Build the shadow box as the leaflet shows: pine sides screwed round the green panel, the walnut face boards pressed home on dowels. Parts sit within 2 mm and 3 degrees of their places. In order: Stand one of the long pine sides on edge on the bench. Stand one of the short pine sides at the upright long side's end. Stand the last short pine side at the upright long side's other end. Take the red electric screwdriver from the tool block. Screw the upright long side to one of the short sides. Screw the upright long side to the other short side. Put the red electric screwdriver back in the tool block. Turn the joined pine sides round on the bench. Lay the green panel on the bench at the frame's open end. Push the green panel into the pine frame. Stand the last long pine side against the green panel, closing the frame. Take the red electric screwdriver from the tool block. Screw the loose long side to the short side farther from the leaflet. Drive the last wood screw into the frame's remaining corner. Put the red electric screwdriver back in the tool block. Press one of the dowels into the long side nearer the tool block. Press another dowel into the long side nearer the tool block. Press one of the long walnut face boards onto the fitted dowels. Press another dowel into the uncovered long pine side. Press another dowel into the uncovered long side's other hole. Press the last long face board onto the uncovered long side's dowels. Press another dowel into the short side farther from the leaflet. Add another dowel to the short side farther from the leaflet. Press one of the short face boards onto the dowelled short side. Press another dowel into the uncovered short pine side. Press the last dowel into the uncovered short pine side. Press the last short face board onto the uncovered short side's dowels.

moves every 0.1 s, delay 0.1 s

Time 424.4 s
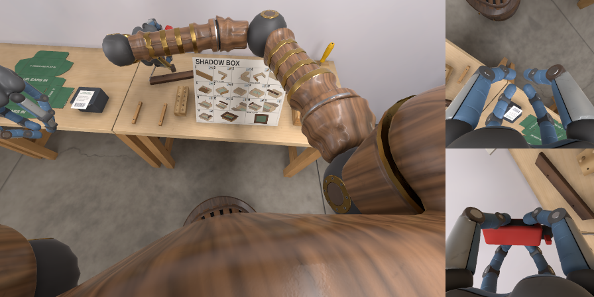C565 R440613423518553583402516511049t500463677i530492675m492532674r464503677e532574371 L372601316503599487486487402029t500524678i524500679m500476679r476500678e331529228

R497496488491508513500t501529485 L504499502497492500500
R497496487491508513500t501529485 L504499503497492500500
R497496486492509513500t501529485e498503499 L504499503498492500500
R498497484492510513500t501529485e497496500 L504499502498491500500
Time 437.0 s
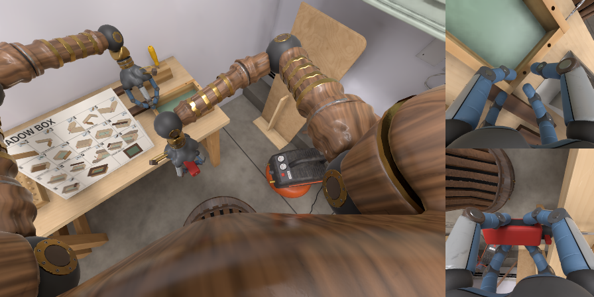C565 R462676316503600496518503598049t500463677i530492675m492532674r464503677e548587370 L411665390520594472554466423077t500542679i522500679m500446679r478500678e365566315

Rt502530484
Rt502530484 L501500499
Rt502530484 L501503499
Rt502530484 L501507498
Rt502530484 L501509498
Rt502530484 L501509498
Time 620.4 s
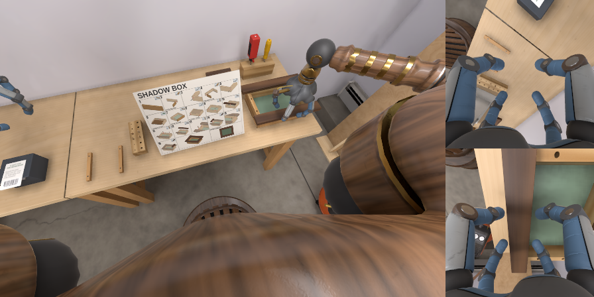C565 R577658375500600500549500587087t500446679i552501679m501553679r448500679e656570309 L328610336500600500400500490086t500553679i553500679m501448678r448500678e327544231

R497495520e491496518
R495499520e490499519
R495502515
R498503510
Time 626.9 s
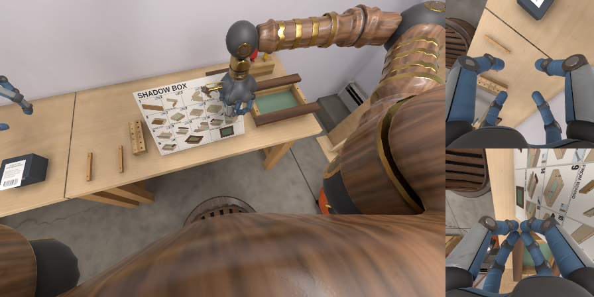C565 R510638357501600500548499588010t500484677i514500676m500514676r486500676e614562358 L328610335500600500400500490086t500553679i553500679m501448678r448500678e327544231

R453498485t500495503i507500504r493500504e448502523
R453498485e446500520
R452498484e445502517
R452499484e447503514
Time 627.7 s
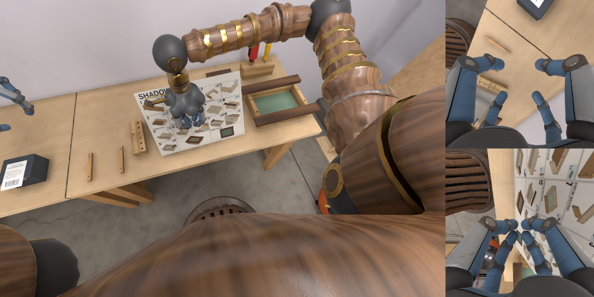C565 R467637344501600500547499588016t500482679i518500679m500518679r482500679e566563374 L329610335500600500400500490086t500553679i553500679m501448678r448500678e328544231

R452497485e448501499
R453500484e448503496
R453498485e448499493
R453500485e450501491
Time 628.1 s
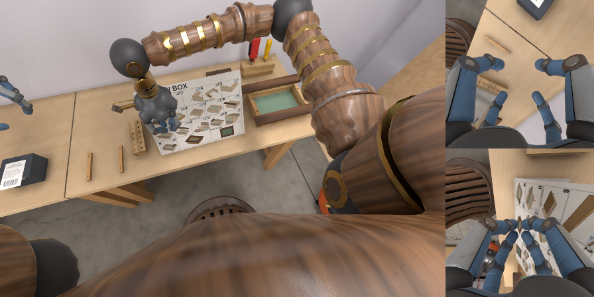C565 R445637338501600500547500589016t500482679i518500679m500518679r482500679e542563373 L329610335500600500400500490086t500553679i553500679m501448678r448500678e328544231

R452500487
R452502490
R452505494501499501500e454505484
R453509500e458506483
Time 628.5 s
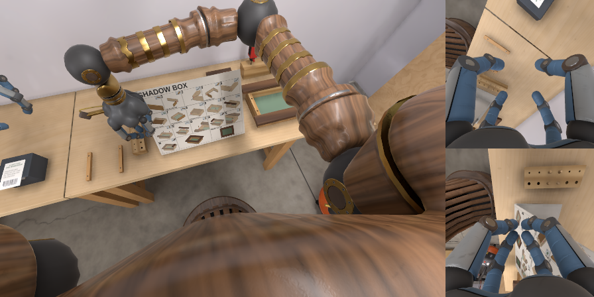C565 R420637332501600500546500589016t500482679i518500679m500518679r482500679e515564366 L329609335500600500400500490086t500553679i553500679m501448678r448500678e328543231

R460516511500499502500e469509486
R470524523500499502500e478514489
R482530531e487516493
R491533532501499501500
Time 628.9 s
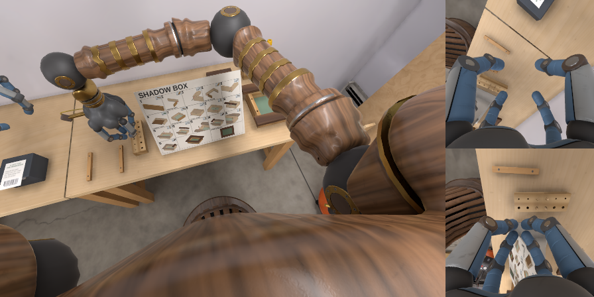C565 R405644337501600499545500589016t500482679i518500679m500518679r482500679e506568362 L329610335500600500400500490086t500553679i553500679m501448678r448500678e329544231

R496536524
R499538516
R501533509e498519496
R502524504e499512497
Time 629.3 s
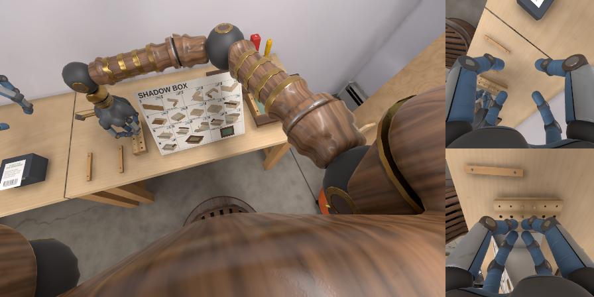C565 R401660347501600500544500590016t500482679i518500679m500518679r482500679e504576360 L329609335500600500400500490086t500553679i553500679m501448678r448500678e328544231

R502513501
hold
hold
hold
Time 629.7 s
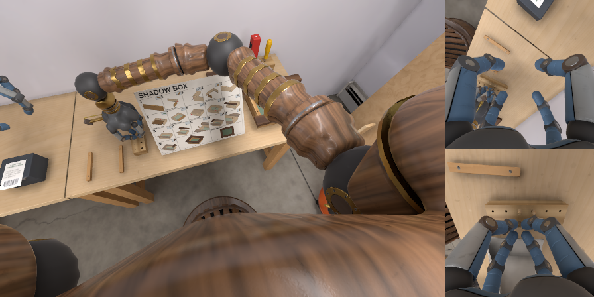C565 R401667348501600500544500590016t500482679i518500679m500518679r482500679e504579360 L329610335500600500400500490086t500553679i553500679m501448678r448500678e328544231

hold
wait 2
R502498499
hold
hold
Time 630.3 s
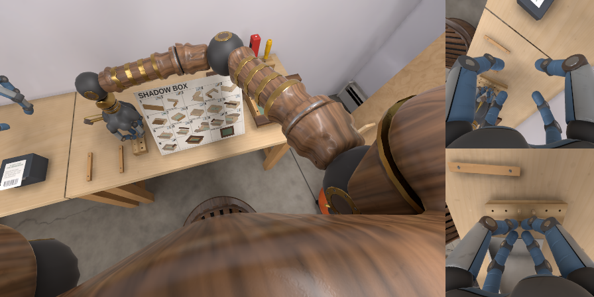C565 R401667348500600500544500590016t500482679i518500679m500518679r482500679e504579360 L329610335500600500400500490086t500553679i553500679m501448678r448500678e328544231

hold
R502502499
R502506499
R502508499
R501508499
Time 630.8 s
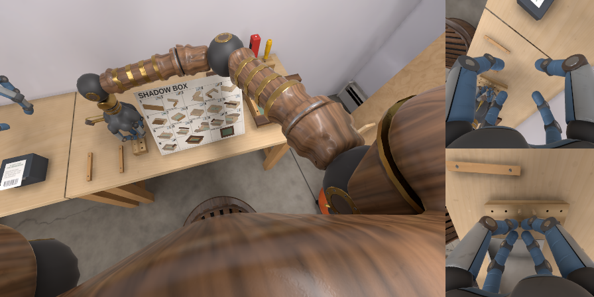C565 R402669348500600500544500590016t500482679i518500679m500518679r482500679e504581359 L329610335500600500400500490086t500553679i553500679m501448678r448500678e328544231

R501507500
R501506500
R501505499
R501503499
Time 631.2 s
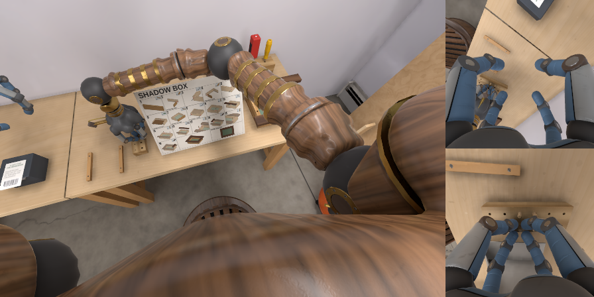C565 R402672348500600500544500590016t500482679i518500679m500518679r482500679e504583359 L329610335500600500400500490086t500553679i553500679m501448678r448500678e328544231

R502501499
hold
hold
Rt500503500i497500500m500497500r503500500
Rt500505500i495500500m500495500r505500500
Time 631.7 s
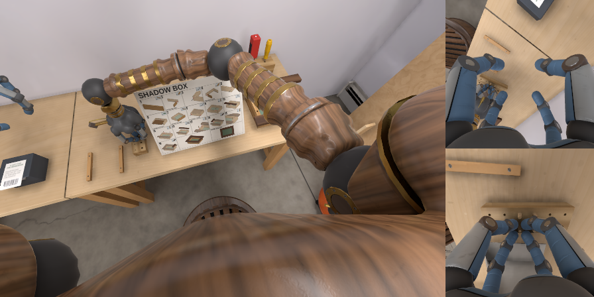C565 R402673348500600500544500590015t500483679i517500679m500518679r483500679e504583359 L329610335500600500400500490086t500553679i553500679m501448678r448500678e328544231

Rt500505500i495500500m500495500r505500500
Rt500505500i494500500m500494500r506500500
Rt500505500i494500500m500494500r503500500
Rt500506499i499500499m500494499r500500499
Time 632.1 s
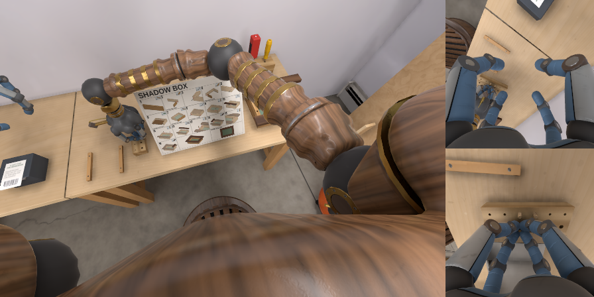C565 R402672348500600500544500590005t500488680i512500680m500512680r487500680e504583359 L329610335500600500400500490086t500553679i553500679m501448678r448500678e328544231

Rt500503498i495500497m500495497r506500497
Rt500505496i491501494m500491494r511500494
R501501499t500508494i487501492m500486491r514500492
Rm500487492r512500493
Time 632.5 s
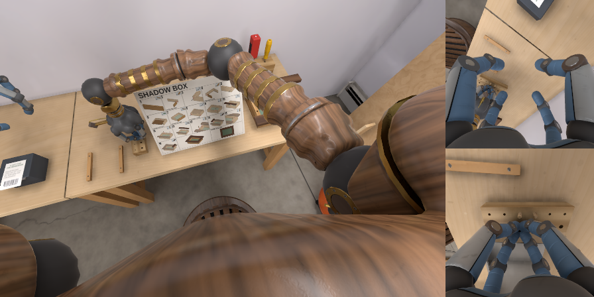C565 R402673348500600500544499590003t500489679i511500679m500511679r489500679e504583359 L329610335500600500400500490086t500553679i553500679m501448678r448500678e328544231

Ri488501493
hold
hold
hold
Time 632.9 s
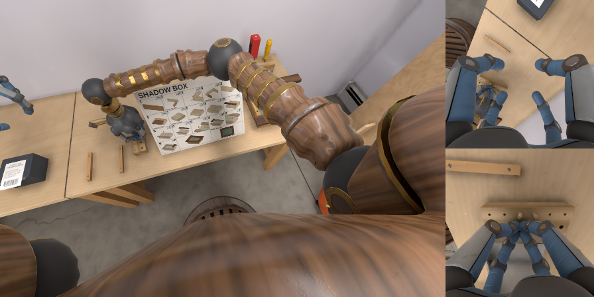C565 R402673348500600500544500590002t500489678i511500679m500511679r489500679e504583359 L329610335500600500400500490086t500553679i553500679m501448678r448500678e328544231

hold
hold
R501498499
R501496499
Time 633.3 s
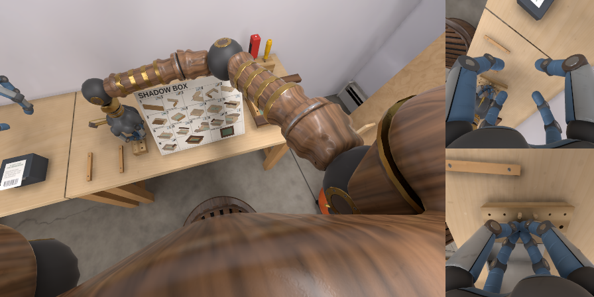C565 R402673348500600500544500590002t500489678i511500679m500511679r489500679e504583359 L329610335500600500400500490086t500553679i553500679m501448678r448500678e328544231

R501493499
R501490500e498494500
R501487500e499490501
R501483499500499500500
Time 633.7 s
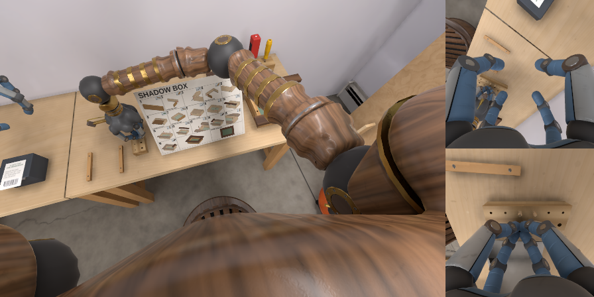C565 R402669348500600500544500590002t500489678i511500679m500511679r489500679e504580360 L329610335500600500400500490086t500553679i553500679m501448678r448500678e328544231

R502476496500498500500
R504470492500497500500
R508467481500492500500
R513467469500486500500i489500494e504483504
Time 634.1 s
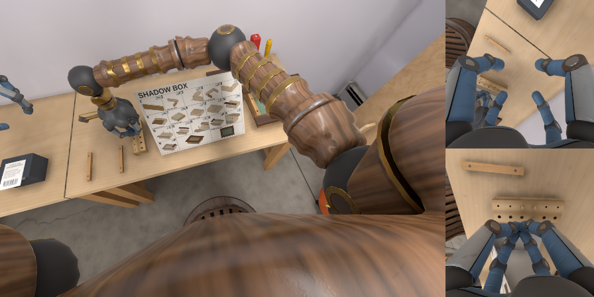C565 R403658346500600500540500591002t500489678i511500679m500511679r489500679e505576361 L329610335500600500400500490086t500553679i553500679m501448678r448500678e329544231

R520468466500484500500e506483505
R527471468499484499500e512484507
R538477479499486499500e523489511
R547483492499490499500e536493515
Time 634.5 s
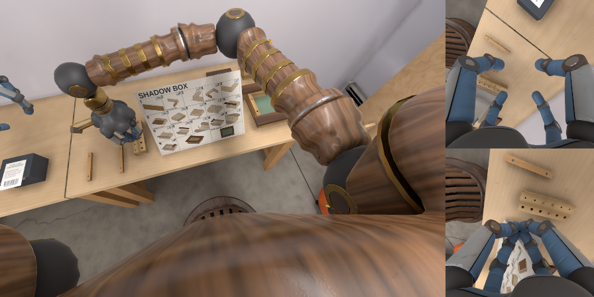C565 R415645332500600501516499599002t500489678i511499679m500511679r489500679e514567366 L329610335500600500400500490086t500553679i553500679m501448678r448500678e329544231

R552488503499493499500e541494515
R553492509499496499500e545496514
R553495513499498499500e548499512
R552497515500498499500e550499510
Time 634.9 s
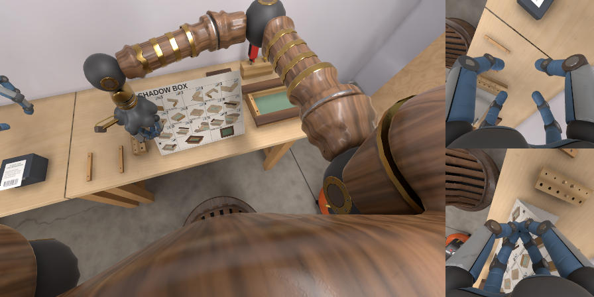C565 R437641335499600500508500600002t500489678i511499679m500511679r489500679e534565372 L329610335500600500400500490086t500553679i553500679m501448678r448500678e328544231

R552498516e550499507
R552499517499499499500e551499504
R552498517e554496502
R552499517
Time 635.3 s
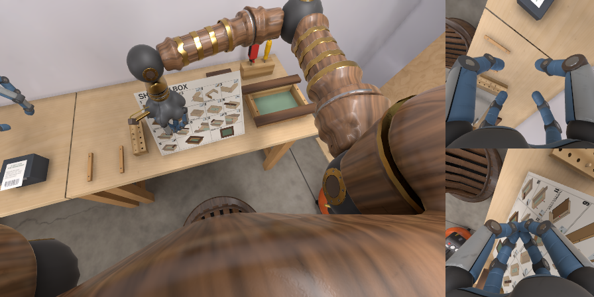C565 R456641341499600500506500600002t500489678i511499679m500511679r489500679e552565374 L329611335500600500400500490086t500553679i553500679m501448678r448500678e328545231

R552498517500499499500
R551497517e554496493
R551498516e553495490
R551498516500499499500e553498486
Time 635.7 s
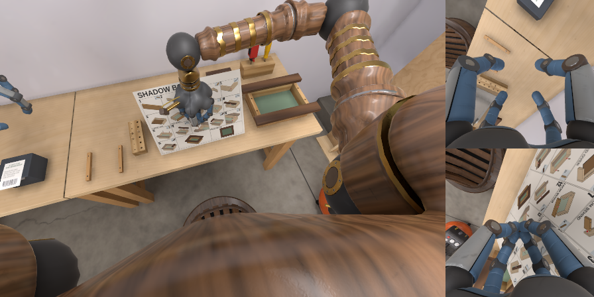C565 R481638349499600500505500600002t500489678i511499679m500511679r489500679e584561370 L329609335500600500400500490086t500553679i553500679m501448678r448500678e328543231

R551497517e553496484
R551498517t500508495i489501494m500487492r511500494e552496481
R551499516500499499500e550498478
R551498516e548498475
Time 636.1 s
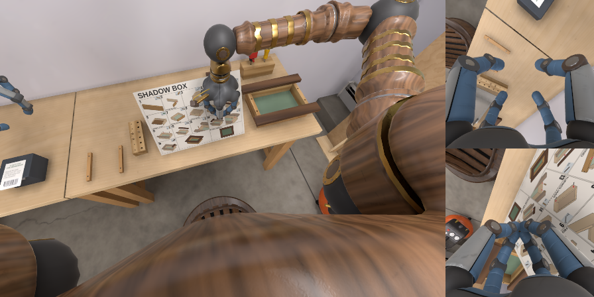C565 R503639357499600500503500600002t500489678i511499679m500511679r489500679e608561361 L329610335500600500400500490086t500553679i553500679m501448678r448500678e328544231

R551498516500499499500e547497472
R551498517e545494470
R551498517500499499500
R551498517
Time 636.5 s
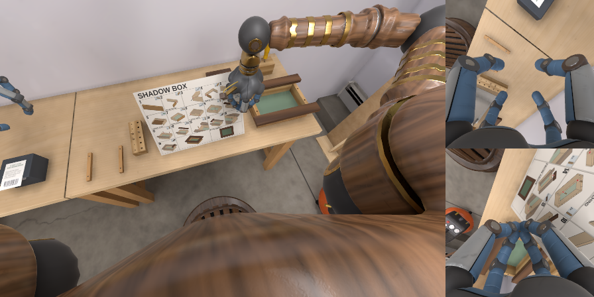C565 R526638364500600500502500600002t500489678i511499679m500511679r489500679e628560347 L328610335500600500400500490086t500553679i553500679m501448678r448500678e327544231

R551499517500498500500
R550499518500498500500e531496467
R550500518500498499500e527494469
R550501518500497499500e524497470
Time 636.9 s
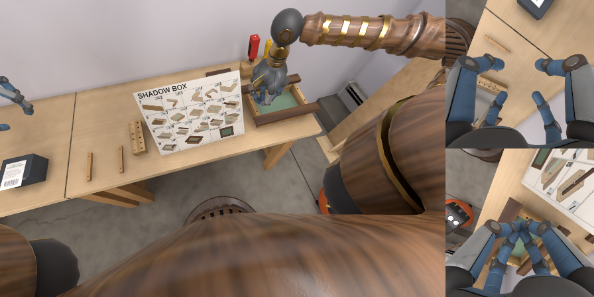C565 R548637372500600500499500600002t500489678i511499679m500511679r489500679e643558331 L328610335500600500400500490086t500553679i553500679m501448678r448500678e327544231

R549501518500496499500e522500471
R549502519501495499500e519500473
R549503520501495500500e514501476
R549504521500494500500e513500478
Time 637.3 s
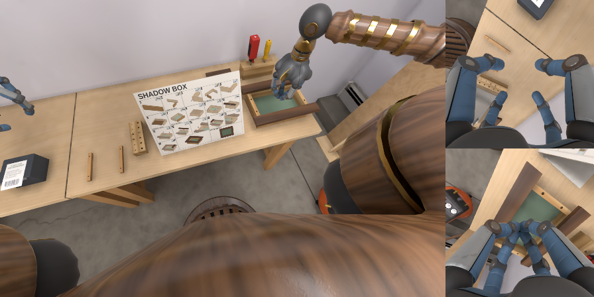C565 R567640380500600500492500600002t500489678i511499679m500511679r489500679e650560320 L328611335500600500400500490086t500553679i553500679m501448678r448500678e327545231

R548505520500494499500e510502483
R548503521501493499500e508502485
R548505521501493499500e507502487
R547508520500493499500e504505492
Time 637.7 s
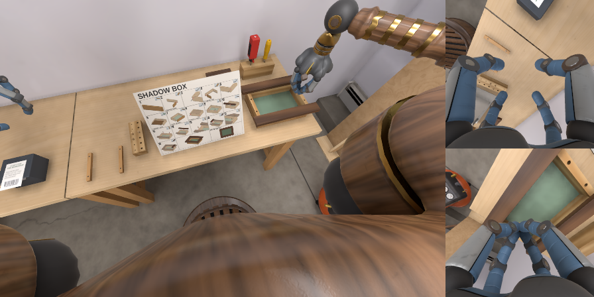C565 R591641391499600500481500598002t500489678i511499679m500511679r489500679e656560310 L328610335500600500400500490086t500553679i553500679m501448678r448500678e327544231

R542512519501494499500e502505496
R535519516501495499500
R521521509
R508521503501499500500
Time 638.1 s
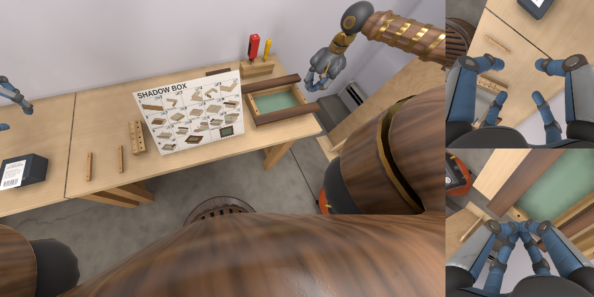C565 R605647397500600500474500597002t500489678i511499679m500511679r489500679e657562308 L328610336500600500400500490086t500553679i553500679m501448678r448500678e327544231

R501513500
R500503499
R499500498500500499500
hold
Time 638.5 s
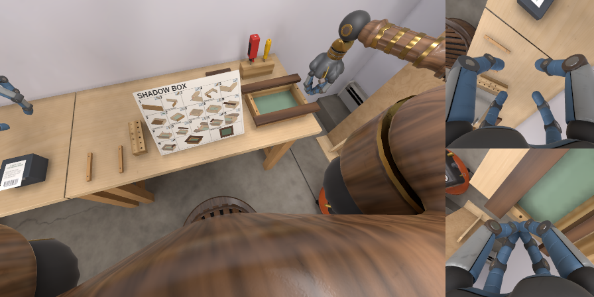C565 R606652398500600500473500596002t500489678i511499679m500511679r489500679e657566307 L328610336500600500400500490086t500553679i553500679m501448678r448500678e327544231

R499500499
R499505500
R498512500
R498514500e498506504
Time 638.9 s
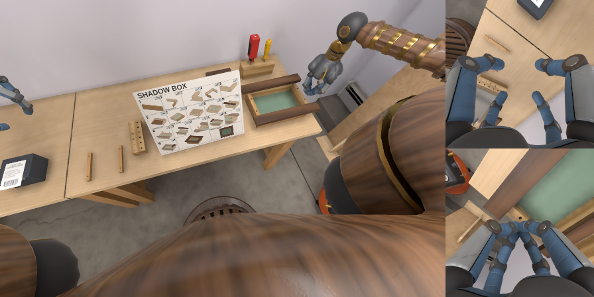C565 R606654398500600500473500596002t500489678i511499679m500511679r489500679e657567308 L328610336500600500400500490086t500553679i553500679m501448678r448500678e327544231

R499513499
R500509499
R500506499
R501504499
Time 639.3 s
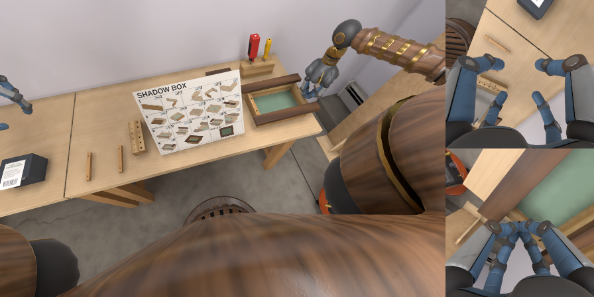C565 R605659398500600500473500596002t500489678i511499679m500511679r489500679e656569309 L328609336500600500400500490086t500553679i553500679m501448678r448500678e327544231

R500503499
R500503499
R500503499i489500494r510500495
R500502499
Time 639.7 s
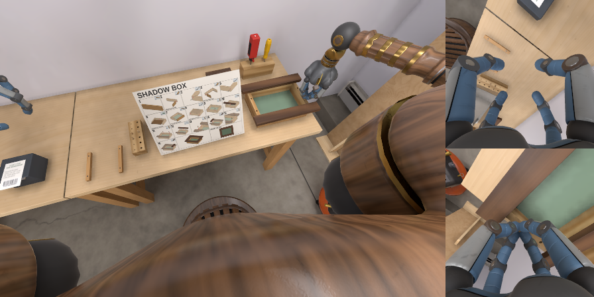C565 R605661398500600500473500596002t500489678i511499679m500511679r489500679e656570309 L328609336500600500400500490086t500553679i553500679m501448678r448500678e327544231

R500502499
R500503499
hold
hold
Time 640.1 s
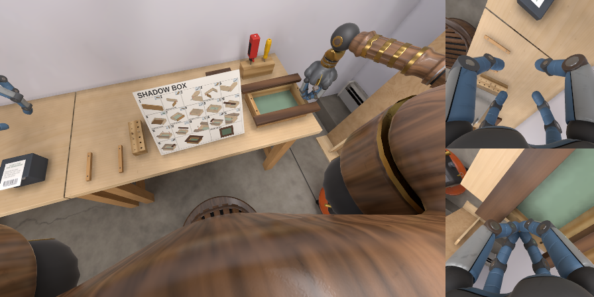C565 R606661398500600500473500596003t500489679i511499679m500511679r488500679e656571309 L328609336500600500400500490086t500553679i553500679m501448678r448500678e327544231

Rt500507497i492500496m500490494r508500496
R500500498t500502499i497500499m500497498r503500499
R499499498t500499500i501500500m500501500r499500500
Rm500501500r499500500
R500498499t500498499i502500499m500501499r499500499
R500497499
R500496499i501500500
Rt500501500
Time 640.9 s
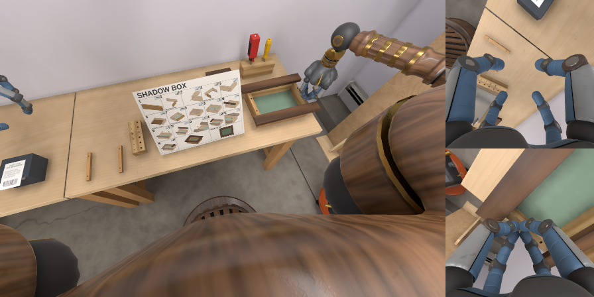C565 R605661398500600500473500596007t500486678i513499678m500513678r486500679e656570309 L328609336500600500400500490086t500553679i553500679m501448678r448500678e327544231

Rr499500500
Rt500500501i501500500m500501500
hold
R500499499
hold
Ri500501500m500500501
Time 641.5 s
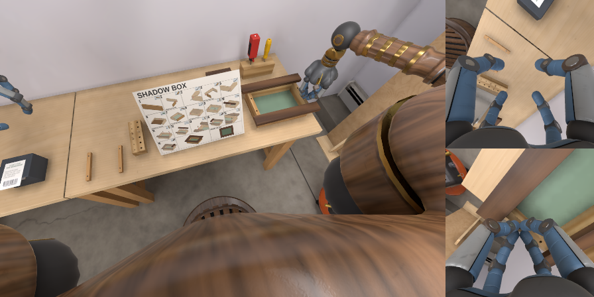C565 R605660398500600500473500596009t500486679i514500679m500514679r486500679e656570309 L328609336500600500400500490086t500553679i553500679m501448678r448500678e327544231

hold
R499499499
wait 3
Rt500505500i495500500m500494500r505500500
hold
